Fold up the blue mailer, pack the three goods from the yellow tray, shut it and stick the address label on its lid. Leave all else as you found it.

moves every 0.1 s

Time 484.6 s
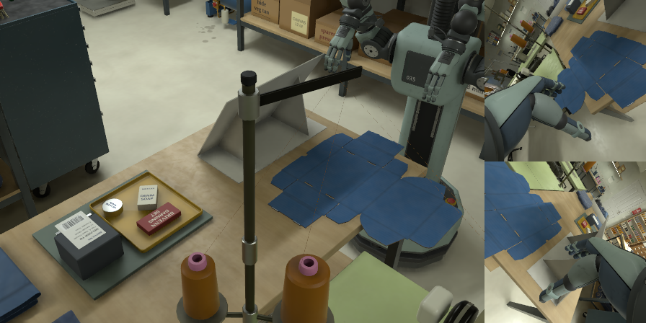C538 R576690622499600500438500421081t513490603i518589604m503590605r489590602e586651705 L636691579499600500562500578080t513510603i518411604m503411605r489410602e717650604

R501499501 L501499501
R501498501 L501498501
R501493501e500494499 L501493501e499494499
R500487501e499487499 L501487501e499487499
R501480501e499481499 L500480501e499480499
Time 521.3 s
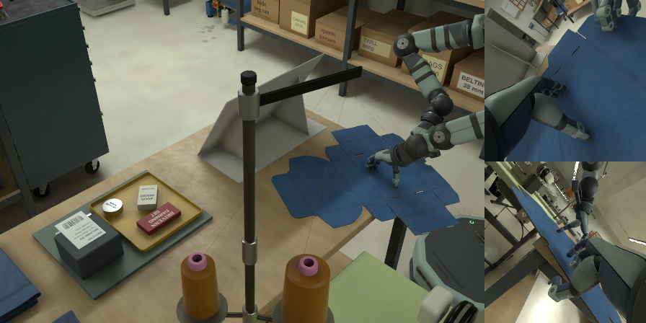C538 R633748573465586462443448436028t513511590i513568591m506537563r492534556e641699668 L602745547496600503547504412080t513510603i518414605m504415605r490412602e669660503

R491491497501500499500 Lt499496501m496493502
R494482499
R495477498501500498500 Lt499495501m496492501
R493478497502500497500
R490479495503499497500 Lt499495501m496491501
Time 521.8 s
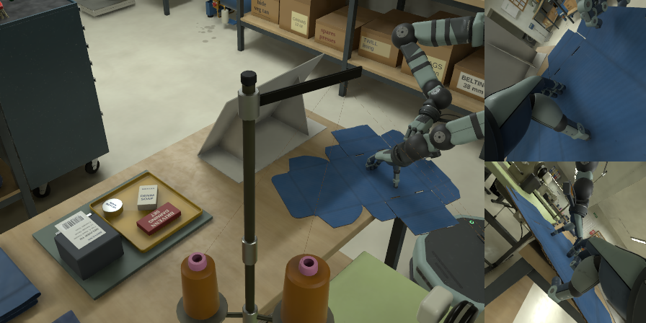C538 R629741572467587464441451435030t513510591i513568591m506537563r492534556e638689670 L602744547496600503547505412080t513510603i518412605m504414605r490412602e669660503

R487481494504499496500 Lt499494501
R485485492506499493500t499502499 Lm495491501
R482489492508500492500e489444478 Le495509507
R477492494511500491500e491447471 Lt500494501m495490500
R471496495513500489500t500503499e494457469
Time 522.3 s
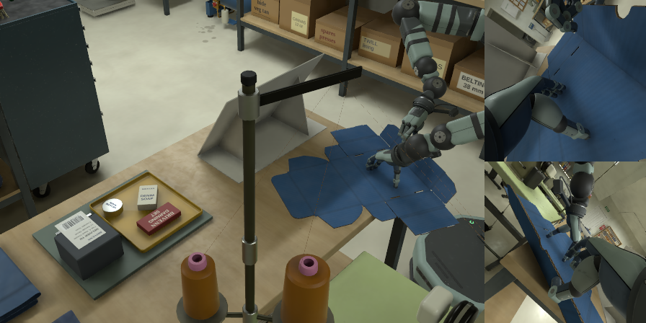C538 R623734570477594474438465429029t513510591i513568591m506537563r492534556e633665663 L603744546496600503547504412080t512508603i518412605m503413606r490412602e669660503

R468501495513501489500 Lt500496500
R468507494512501490500 Lm498494500
R472510495509502491500 Lm499497500
R476512497506507494500 L503520499m499500501
R481512499503511497500t497501500 Lt500495501m500503501
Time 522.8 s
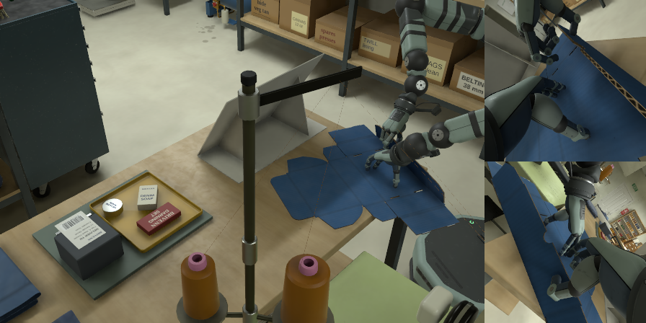C538 R611735568492599490432487428028t515512590i513568591m506537563r492534556e632657651 L602745546497600501547502412080t513509603i518412605m500404604r490412602e669659504

R485513499502511499500 Lm501506502
R488513499501509500500 Lm501507502
R490514500501507500500t497500500 Lm502509502
R492512500500506500500 L504520498m502510503
R495510501t497500500 Lm503512503
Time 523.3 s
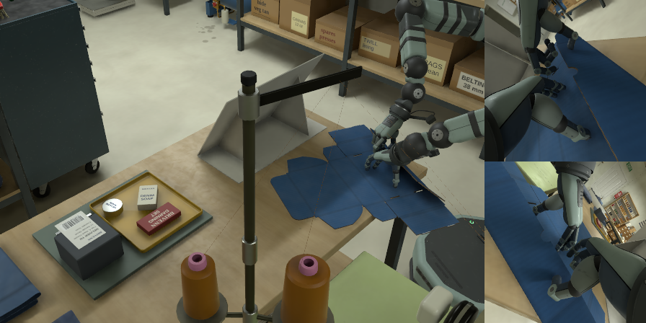C538 R605739568492599494421490440028t514512590i513568591m506537563r492534556e630658645 L602745547497600501547502412080t513510603i518413605m500405604r490412602e669659504

R500506501500498500500 Lm503513503
R507498503501490500500 L504521498m503515503
R515490504501485500500t497500500 L505522498m504516503
R520485505500486500500 Lt498493502m504517503
R523486506499489499500 Lm504518503
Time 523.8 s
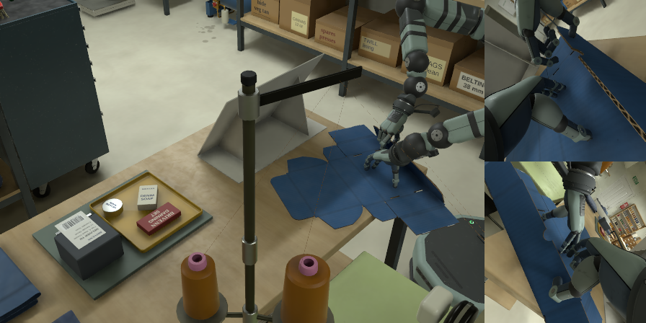C538 R610735569492599493430490430028t511511591i513568591m506537563r492534556e632655650 L601745547497600501548503412080t514512602i518413605m502406604r490412602e669660504

R524488507e504495514 L507521497t497492502i499500500m504519504
R522487509500497500500 Lm504519504
R514483513499496501500t501500499 Lt496491502m504520504
R499481517499492501500t502500500 Lt496491501m504521503
R480484519499489501500 Lt495492501m504522503
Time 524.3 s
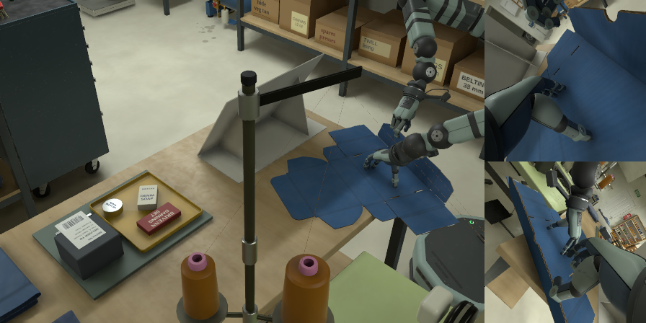C538 R618727575492599491437488423028t512512590i513568591m506537563r492534556e636651661 L601745547496600502548504412080t514512602i517413605m502407604r490412602e669659504

R464491518498487501500t501499500 Lt495492501m504524502
R453502515499486500500 Lm503524502
R448511512500486500500 Lt495492501m503523502
R446514510500487500500
R447515508500487501500
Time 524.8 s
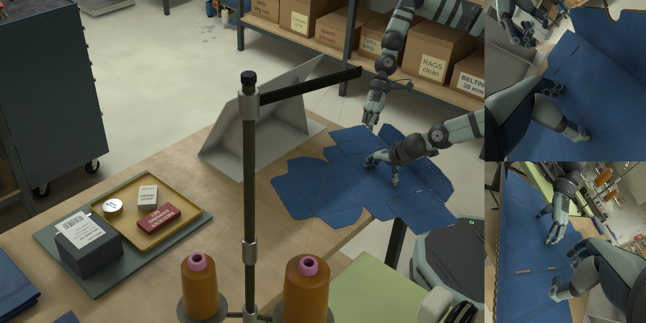C538 R596727583495599488457486411028t513511590i513568591m506537563r492534556e637656668 L601745547496600502548504412080t513511602i517413605m505416604r490412602e669660503

R450519506499487501500e488520480 Lm501516503
R452524502498488501500 Lm501514503
R453528499497490501500 Li501500500m501511504
R459529496497491501500 Lm500510504
R473530496498494501500 Lm500508504
